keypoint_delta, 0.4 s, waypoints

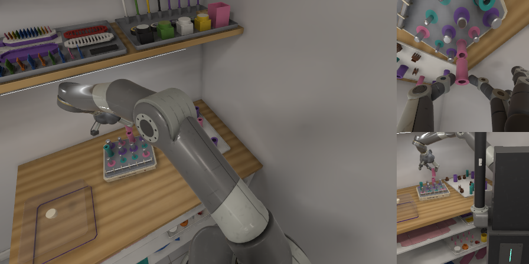R -340 601 591, 19 86 47, -89 -6 46, 27, tips 0 -28 176, 30 111 168, 0 22 178, -30 111 168. Base. Camera 778, 0 75 66, 100 0 0

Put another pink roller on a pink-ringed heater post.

R456512474473499514495501494t500502500i500500500m500495499r500500500 B500500500
